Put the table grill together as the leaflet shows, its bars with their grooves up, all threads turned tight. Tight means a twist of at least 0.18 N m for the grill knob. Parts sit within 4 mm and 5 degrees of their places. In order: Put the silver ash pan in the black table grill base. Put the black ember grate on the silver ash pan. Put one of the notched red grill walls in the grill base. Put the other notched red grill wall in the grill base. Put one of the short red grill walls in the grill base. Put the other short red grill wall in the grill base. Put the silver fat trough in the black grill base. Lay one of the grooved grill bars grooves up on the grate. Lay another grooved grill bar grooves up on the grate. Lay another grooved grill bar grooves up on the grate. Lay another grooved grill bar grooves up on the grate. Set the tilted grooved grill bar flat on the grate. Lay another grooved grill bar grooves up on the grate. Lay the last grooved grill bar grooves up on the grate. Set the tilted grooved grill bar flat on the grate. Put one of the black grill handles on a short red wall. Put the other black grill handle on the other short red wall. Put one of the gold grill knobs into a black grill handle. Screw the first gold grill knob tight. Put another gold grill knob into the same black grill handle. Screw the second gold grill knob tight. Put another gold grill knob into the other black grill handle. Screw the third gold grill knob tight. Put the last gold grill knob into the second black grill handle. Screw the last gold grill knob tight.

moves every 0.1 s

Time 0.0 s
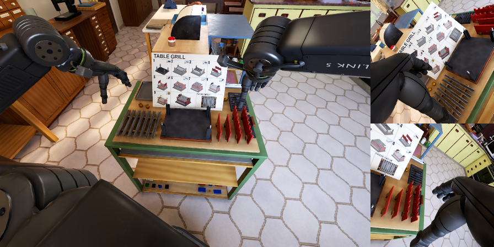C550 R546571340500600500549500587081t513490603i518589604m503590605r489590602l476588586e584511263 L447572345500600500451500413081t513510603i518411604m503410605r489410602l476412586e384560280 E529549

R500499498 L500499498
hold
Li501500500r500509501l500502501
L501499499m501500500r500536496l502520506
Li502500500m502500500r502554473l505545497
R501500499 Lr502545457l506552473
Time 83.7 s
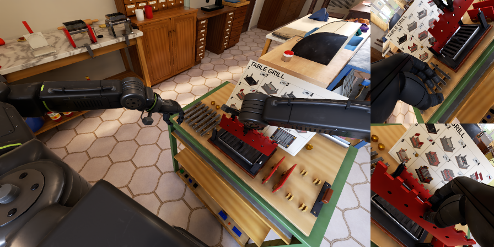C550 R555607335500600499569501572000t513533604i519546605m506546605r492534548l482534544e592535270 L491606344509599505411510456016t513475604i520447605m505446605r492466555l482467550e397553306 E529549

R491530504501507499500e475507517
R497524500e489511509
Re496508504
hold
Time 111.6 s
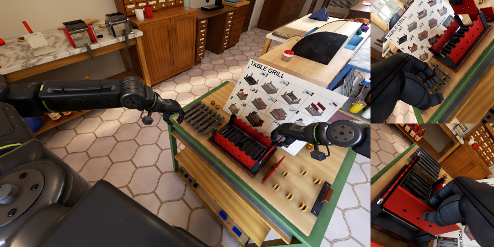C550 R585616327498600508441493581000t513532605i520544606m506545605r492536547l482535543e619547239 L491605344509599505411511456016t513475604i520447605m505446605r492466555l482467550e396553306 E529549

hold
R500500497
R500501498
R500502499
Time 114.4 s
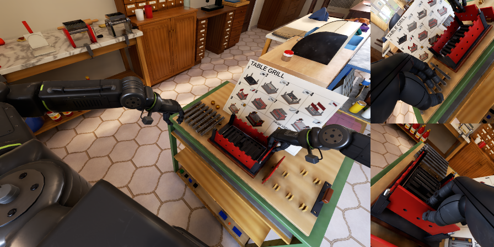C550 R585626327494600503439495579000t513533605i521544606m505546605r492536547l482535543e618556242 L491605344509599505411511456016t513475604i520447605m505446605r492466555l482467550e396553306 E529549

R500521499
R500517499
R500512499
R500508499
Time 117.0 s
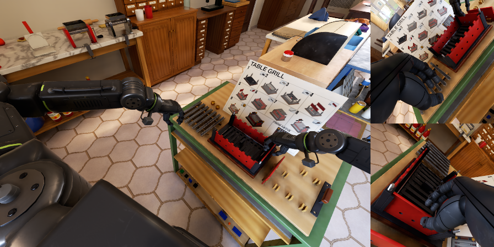C550 R586628326497600504439495579018t513524605i520555606m505555606r492534554l482533548e618557242 L491606344509599505411511456016t513475604i520447605m505446605r492466555l482467550e396553306 E529549

R509476475508496486500e510464478
R512491469509495483500e509472477
R510508471508495485500e508489478
R507523477506496488500e507511483
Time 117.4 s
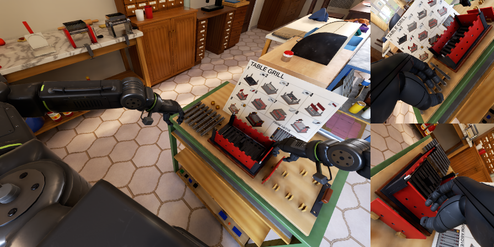C549 R590625317515598515434499575018t513524605i520555606m505555606r492534555l482533550e621547234 L491606344510599505411511456016t513475604i520447605m505446605r492466555l482467550e396553306 E529549

R504526485504498493500e504519490
R502517492e502515496
R500507496
hold
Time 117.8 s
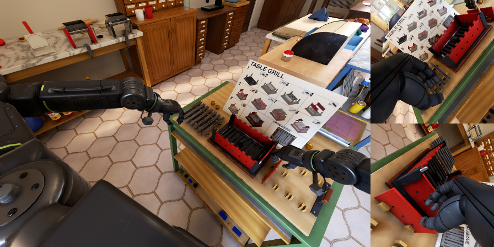C550 R591631315519597518433500574018t513524605i520555606m505555606r492534555l482533550e622552231 L491606344509599505411510456016t513475604i520447605m505446605r492466555l482467550e396553306 E529549

hold
hold
R500507499
R500514499499500499500
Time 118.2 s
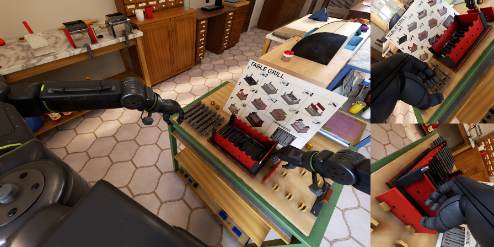C550 R591632315519597518433500574018t513524605i520555606m505555606r492534555l482533550e622552231 L491606344509599505411511456016t513475604i520447605m505446605r492466555l482467550e396553306 E529549

R500518498
R500518499
R500516499
R499513499
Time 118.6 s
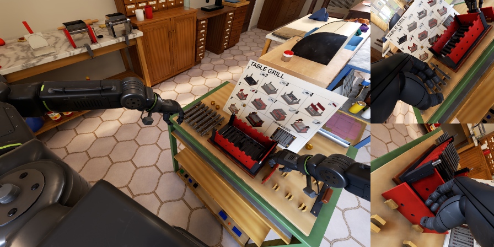C550 R591639315520597517433501574018t513524605i520555606m505555606r492534555l482533550e622555233 L491606344509599505411511456016t513475604i520447605m505446605r492466555l482467550e396553306 E529549

R500509498
R500506499
hold
hold
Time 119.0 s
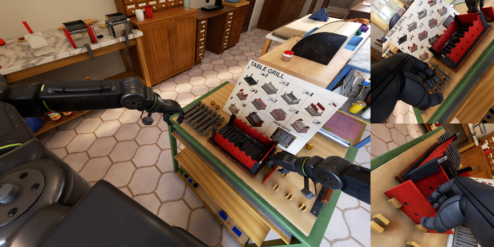C550 R591641315520597517433501574018t513524605i520555606m505555606r492534555l482533550e621557233 L491606344509599505411511456016t513475604i520447605m505446605r492466555l482467550e396553306 E529549

hold
Rt500504500i500496500m500497500
Rt500506500i500494500m500494500
Ri500494500
Rt500506500i500494500m500494500
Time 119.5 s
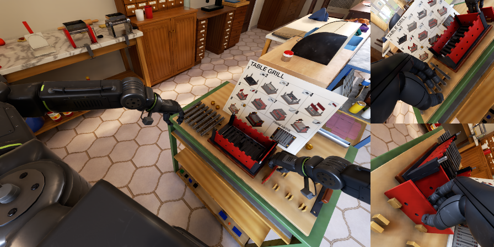C550 R591641315520597517433501574007t513529605i520549606m505549606r492534555l482533550e621557233 L491606344509599505411511456016t513475604i520447605m505446605r492466555l482467550e396553306 E529549

Rt500505500i500494500m500494500
Rt500505500i500494500m500494500
Rt500502499m500498499
R500498498t500507497i499497498m500498498
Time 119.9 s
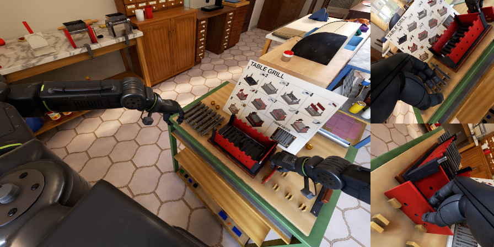C550 R591641315520597517433501574002t513531605i520545606m505545606r492534555l482533550e621557233 L491606344509599505411511456016t513475604i520447605m505446605r492466555l482467550e396553306 E529549

R500497498t501513495i498496497m500496497r500500498l500500498
R500494499t502516494i498495497m499495497
R499489499i499494497m499494497r500500497l501500498
R499478499t501513495i499493497l501500498
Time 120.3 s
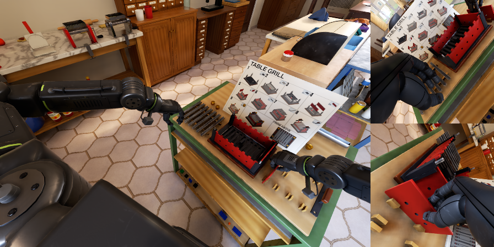C550 R591639314520597517433501574000t513533604i520546605m505546605r492534553l483533548e621556233 L491606344509599505411510456016t513475604i520447605m505446605r492466555l482467550e396553306 E529549

R499467499r500500498
R499458499r500500498l500500498e503478492 Le501500502
R499455499e502475492
R499454499r500500498l500500498
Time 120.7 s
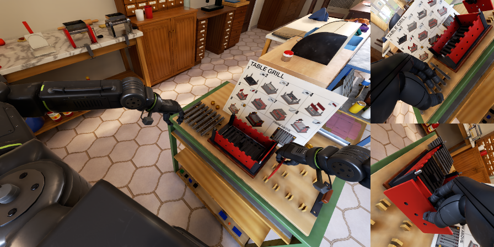C550 R591625315520597517433501574000t513533604i520546605m505546605r492534551l483533546e623549230 L491606344509599505411511456016t513475604i520447605m505446605r492466555l482467550e396553306 E529549

R499455500
R497454502r500500498l500501498
R493455507
R482463520
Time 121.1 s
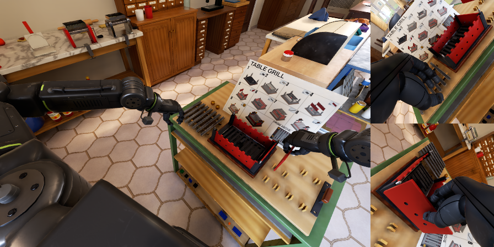C550 R589609316520597517433501574000t513533604i520546605m505546605r492534549l482533544e623543227 L491605344509599505411511456016t513475604i520447605m505446605r492466555l482467550e396553306 E529549

R472474533r499501499l500501499e486485537
R463485544e479489551
R459492549e473494557
R457496551e469498556
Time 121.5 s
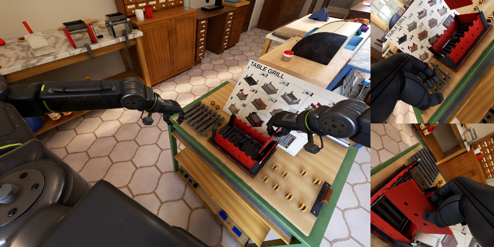C550 R577604332520597516433501574000t513533604i520546605m505546605r491535548l482534543e617539242 L491606344509599505411510456016t513475604i520447605m505446605r492466555l482467550e396553306 E529549

R457496551r500501499l500501500e465502555
R457496551e461505553
R456496551e457507550
R457497551e454512547
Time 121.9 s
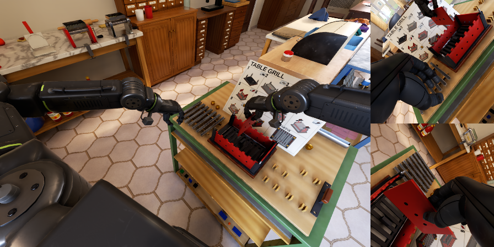C550 R562603350520597516433502574000t513533604i520546605m505546605r491536547l482535543e603540261 L491606344509599505411510456016t513475604i520447605m505446605r492466555l482467550e396553306 E529549

R458498550e450516545
R462506545e451522538
R467515538e453527532
R478526525502500500500e464528523
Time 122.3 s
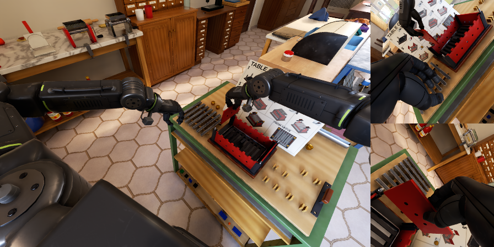C550 R549606366520597516433502574000t513533604i520546605m505546605r491536547l482535543e587546274 L491606344509599505411510456016t513475604i520447605m505446605r492466555l482467550e397553306 E529549

R489532513e476526511
R497525504e489518505
R501513500e496510501
R501503498e498502501
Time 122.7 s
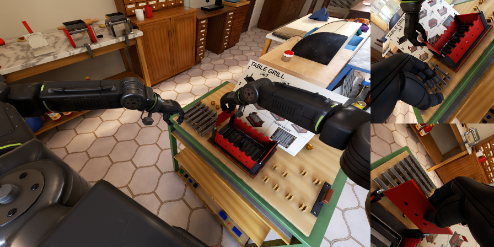C550 R547614368519597517433501574000t513533604i520546605m505546605r491536547l482535543e581553277 L491606344509599505411510456016t513475604i520447605m505446605r492466555l482467550e397553306 E529549

Re499501500
hold
hold
R502500498501499501500
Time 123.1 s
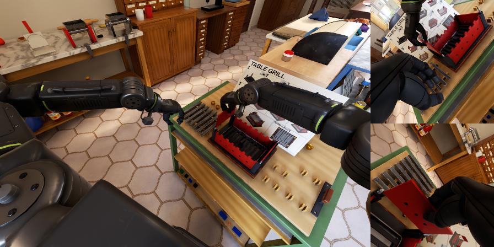C550 R547614368520597517433501574000t513533604i520546605m505546605r491536547l482535543e581552277 L491606344510599505411511456016t513475604i520447605m505446605r492466555l482467550e397553306 E529549

R503502498502499503500
R503504498502499503500
R502505498
hold
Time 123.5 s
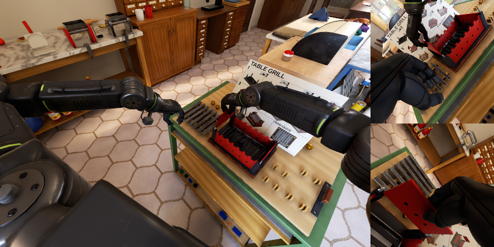C550 R547616368517597519432498573000t513533604i520546605m505546605r491536547l482535543e582555277 L491606344509599505411511456016t513475604i520447605m505446605r492466555l482467550e396553306 E529549

R500501498
hold
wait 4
R501498497
hold
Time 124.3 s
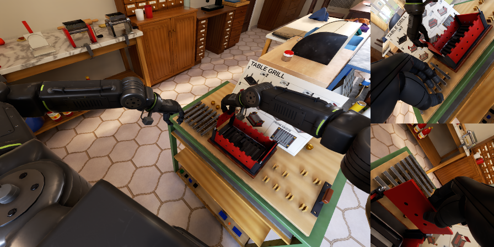C550 R548616368517597519432498573000t513533604i520546605m505546605r491536547l482535543e583555277 L491606344510599505411511456016t513475604i520447605m505446605r492466555l482467550e397553306 E529549

hold
hold
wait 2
R500498499
R500499499
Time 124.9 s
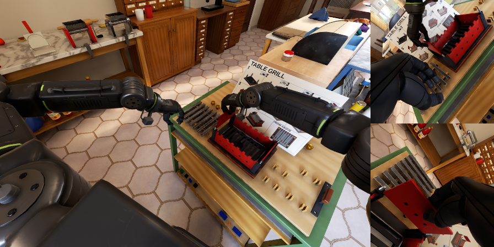C550 R548616368517597519432498573000t513533604i520546605m505546605r491536547l482535543e583555276 L491606344509599505411511456016t513475604i520447605m505446605r492466555l482467550e397553306 E529549

R500500499
R500501499
R500502499
hold
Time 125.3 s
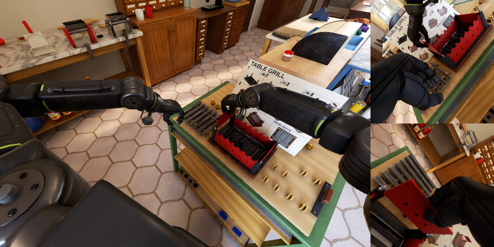C550 R548617368517597519432498573000t513533604i520546605m505546605r491536547l482535543e582556277 L491606344509599505411511456016t513475604i520447605m505446605r492466555l482467550e397553306 E529549

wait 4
R500499498
R500500498
R500503498
R501504498
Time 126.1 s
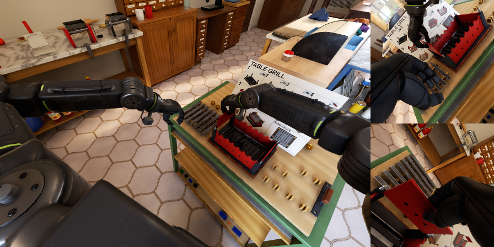C550 R548618369517597519432498573000t513533604i520546605m505546605r491536547l482535543e582556277 L491606344509599505411511456016t513475604i520447605m505446605r492466555l482467550e397553306 E529549

R501503498
Rm500493496
R500499498
hold
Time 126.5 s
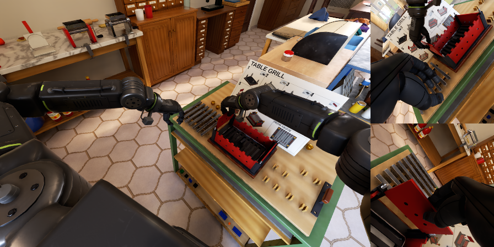C550 R548619368517597519432498573000t513533604i520546605m505545605r491536547l482535543e582557277 L491606344509599505411511456016t513475604i520447605m505446605r492466555l482467550e397553306 E529549

hold
R499501497502500498500
R499505496503500497500
R500510496
